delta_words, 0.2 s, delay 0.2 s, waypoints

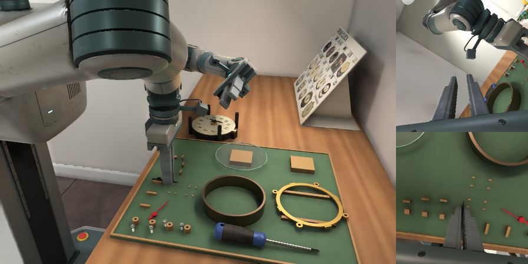R -77 487 648, -1 100 0, -20 0 -98, 4. L 74 301 716, -21 -4 -98, -64 76 11, 20. Base. Camera 508, 0 48 88, 100 0 0

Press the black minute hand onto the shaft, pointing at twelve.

R right 3 up 48 near 1 tipaway 6 cw 2 tipleft 1 close 4 L left 1 tipaway 0 B500500500
